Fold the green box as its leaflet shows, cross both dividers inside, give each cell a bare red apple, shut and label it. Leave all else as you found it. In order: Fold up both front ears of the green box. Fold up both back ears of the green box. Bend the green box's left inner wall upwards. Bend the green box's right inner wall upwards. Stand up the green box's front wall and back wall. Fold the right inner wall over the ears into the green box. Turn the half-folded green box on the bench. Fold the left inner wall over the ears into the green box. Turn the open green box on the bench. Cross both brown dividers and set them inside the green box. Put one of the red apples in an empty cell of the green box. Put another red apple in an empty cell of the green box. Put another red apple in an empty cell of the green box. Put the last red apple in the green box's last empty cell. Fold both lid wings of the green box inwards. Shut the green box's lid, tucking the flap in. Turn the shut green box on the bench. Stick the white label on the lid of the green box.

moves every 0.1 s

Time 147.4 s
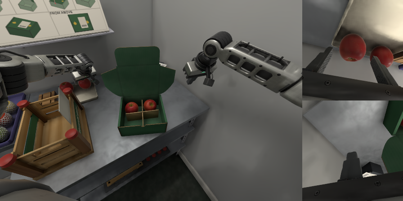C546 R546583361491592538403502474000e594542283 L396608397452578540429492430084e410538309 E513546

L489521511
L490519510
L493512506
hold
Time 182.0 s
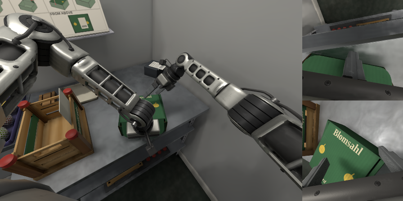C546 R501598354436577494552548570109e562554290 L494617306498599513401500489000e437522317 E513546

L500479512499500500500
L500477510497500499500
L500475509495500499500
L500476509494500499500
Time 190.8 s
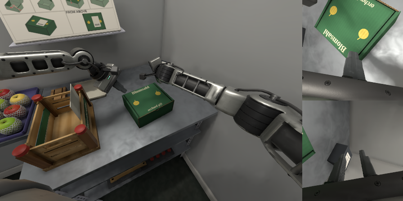C546 R503581392475539589459413527030e565553290 L471590353548585522454545424000e391530293 E513546

R517500499500503500500 L513500503500503500500 B500500516
R518500499500503500500 L514499503500503500500 B500500518
R519501499500503500500 L514500502500503500500 B500500519
R520500499500503500500e515500498 L516500502500503500500 B500500520
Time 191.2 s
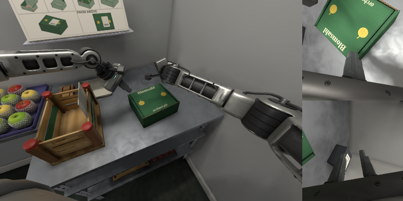C546 R511582391479539590461413528030e570555288 L477590354549585519451545426000e395530298 E513546

R522500498500504500500e516499497 L517500503500504500500e512498511 B500500520
R523499498500504500500e516500496 L518499503500504500500 B500500521
R524500497500504500500e516501495 L519499503500504500500 B500500522
R525501497500504500500 L519501502500504500500 B500500523
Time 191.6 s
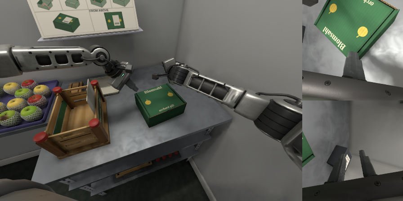C546 R521581390485539591462413531030e578554286 L485590355550585516446545429000e401529303 E513546

R525500497500504500500 L520500502500504500500 B500500523
R526500496500504500500 L521500501500504500500 B500500524
R527500495500505500500 L521500501500505500500 B500500524
R527500495500505500500e517500492 L521500501500505500500 B500500524
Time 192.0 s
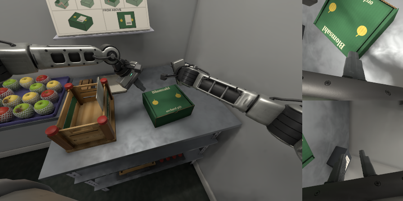C546 R533581388490539592465413533030e585556283 L494590356551585513442545432000e408530308 E513546

R527500495500505500500e517498492 L522500501500504499500 B500500525
R528500494500505500500e517500491 L523500500500505499500 B500500525
R528500493500505500500e517501490 L523500500500505500500 B500500525
R528500492500505500500e517501490 L523500499500505500500 B500500525
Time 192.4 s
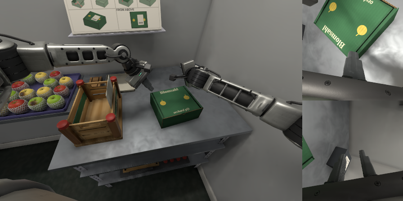C546 R545581386497539592467413536030e592555279 L504590356552585509437545437000e415530312 E513546

R528500492500505500500e517500489 L523500499500505500500 B500500525
R528500492500505500500e516500489 L523500498500505500500 B500500525
R528500491500505500500e516500488 L524500498501505500500 B500500525
R527501490500505500500e515500488 L523500498501505500500 B500500525
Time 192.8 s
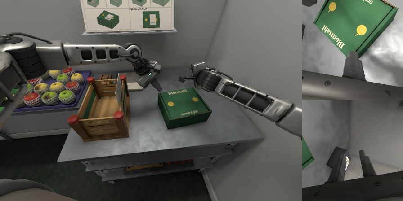C546 R557581382504539592470413538030e599555274 L513590355553585505433546442000e424531315 E513546

R527500490500505500500 L523500498500504500500 B500500524
R527500490500505500500 L523500497500504500500 B500500523
R527500489500505500500 L522500496500505500500 B500500523
R526500489500504500500 L521500496500505500500 B500500523
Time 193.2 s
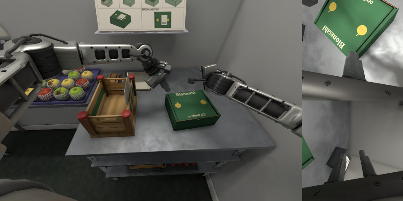C546 R568581377511538592473412540030e605556269 L523590354553585502429545447000e432532317 E513546

R525500489500504500500e513498488 L521500496500504500500 B500500522
R524500489500505500500e513496488 L521500496500504500500 B500500521
R523500489500505500500 L520500495500505500500 B500500520
R522500489500504500500 L519500495500504500500 B500500519
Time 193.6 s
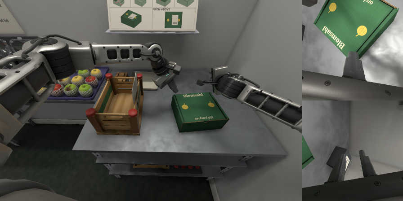C546 R578581372517539591475412542030e610555263 L532590352553585498425545451000e440533319 E513546

R521500489500504500500 L518500495500504500500 B500500518
R520500489500504500500 L518500495500504500500 B500500518
R519501489500503500500 L517500496500504500500 B500500517
R518500490500503500500 L515499496500503500500 B500500516
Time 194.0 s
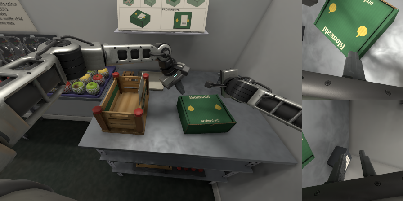C546 R587581367521538590478412543030e615555258 L539590350552585495422545456000e447534319 E513546

R517499490500504500500e508495490 L514500495500503500500 B500500514
R515500490500503500500 L514500495500503500500 B500500513
R515500491500503500500 L513500496500503500500 B500500512
R514501491500503500500 L512500496500503500500 B500500510
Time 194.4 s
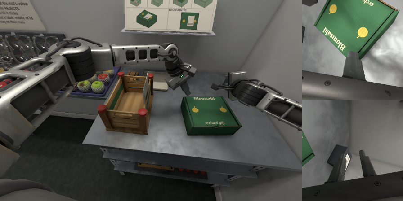C546 R594581363526538589480412544030e618554254 L545590348552585492421545459000e453534318 E513546

R512500492500503500500 L511500496 B500500509
R511500493 L509500496500502500500 B500500508
R509500494500502500500 L508500497 B500500507
R507500495 L507500497500502499500 B500500505
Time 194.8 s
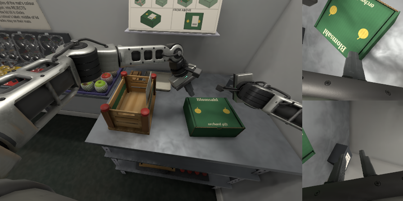C546 R598581360529538588481412544030e619553251 L549590346552585491420545461000e457535318 E513546

R506500495500501500500 L506500498 B500500504
R505500496500501500500 L505500498500501500500
R504500497 L504500498
R504500498500501500500 L503500499
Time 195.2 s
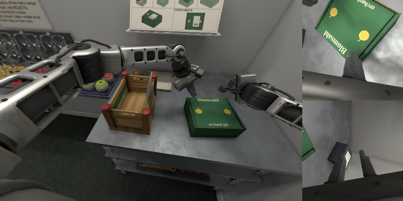C546 R600581359530538587482412545030e620553249 L551590345552585490419545463000e458535318 E513546

R503500498 L502500500
hold
hold
L501500500500501500500
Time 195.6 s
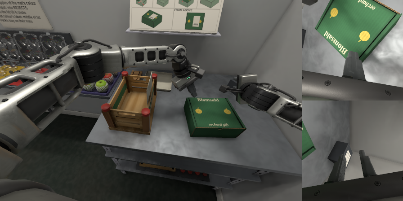C546 R601581359530538587482412545030e621553249 L551590345552585490419545463000e459535317 E513546

hold
hold
hold
E493499
E471496
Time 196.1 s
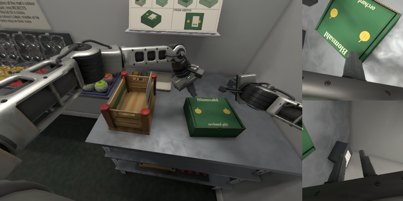C546 R599581360529538588481412544030e620553250 L550590346552585490419545462000e458536317 E512546

E439492
E408488
E390486
E391487
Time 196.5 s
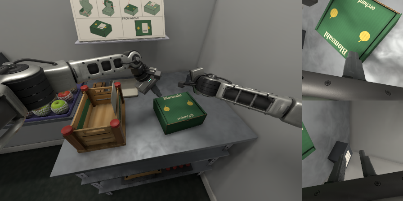C543 R544582386495538592466412535030e604554292 L504591355552585510439545435000e429537294 E490543

E412489
E445494
hold
hold
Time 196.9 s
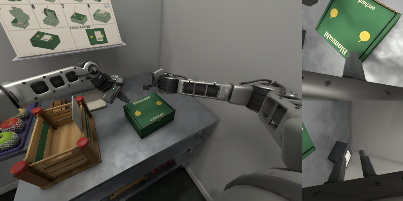C541 R505583392473538588459412525030e586555315 L474592352548585522456545422000e416537275 E476541

hold
hold
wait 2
R513507510
R526514521499499500500
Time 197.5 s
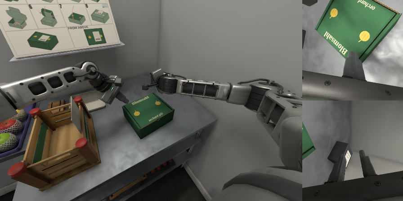C541 R505584393472538588459412525030e586555315 L472592352548585523457545422000e415537274 E476541

R532517526499498501500
R531516525499498501500
R530517524499498500500e508496496
R530516525e505496498
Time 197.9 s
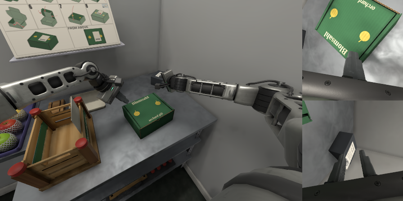C541 R519591404469540586459413525030e591554312 L472592352548585523457545422000e415537274 E476541

R531517525499498501500
R531517525
R531517525499499500500
R527516522499498500500
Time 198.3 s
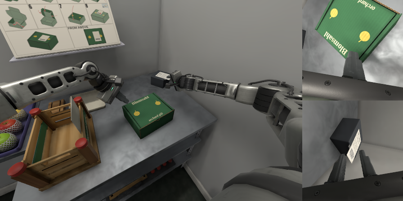C541 R532598415467541585459413526030e590554313 L472592352548585523457545422000e415537274 E476541

R517509514
R506503505
hold
hold
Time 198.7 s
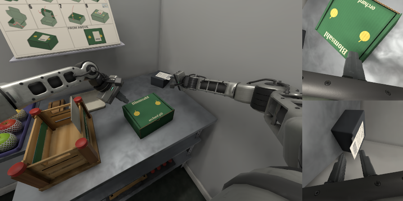C541 R536601419466541585459413525030e589554313 L472592352548585523457545422000e415537274 E476541

R496505509
R494509519500501500500
R492510521
R493508518
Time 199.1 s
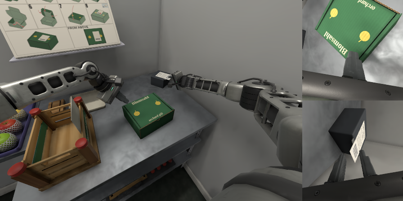C541 R534604425466541585459413526030e582555317 L472592352548585523457545422000e415537274 E476541

R494507516
R494507515
R496505509
R499501503
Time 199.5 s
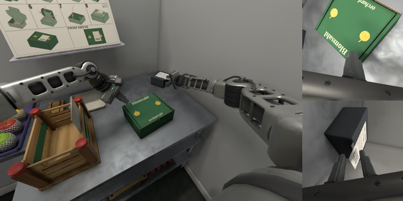C541 R532606430466541585459413526030e572555321 L472592352548585523457545422000e415537274 E476541

hold
R501500500500500500493
R500500500
R500500500500500500493
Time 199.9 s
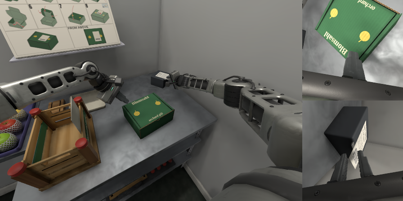C541 R532607431466541585459413526023e572555321 L472592352548585523457545422000e415537274 E476541

hold
R500500500500500500493
hold
R500500500500500500497
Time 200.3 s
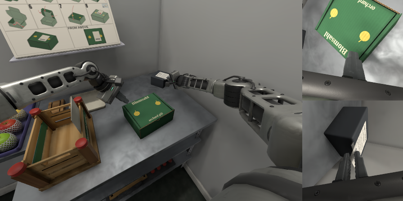C541 R532606431466541585459413526011e572555321 L472592352548585523457545422000e415537274 E476541

hold
R500502500500500500497
hold
hold
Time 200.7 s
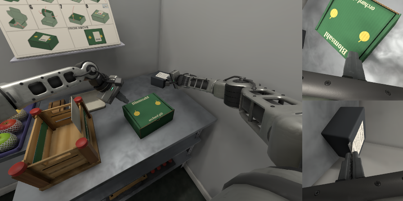C541 R532605431466539585460412525003e572555321 L472591352548585523457545422000e415537275 E476541

hold
R500501500499500498497
R500496499 L499500502
R502492498 L493499504499499499500
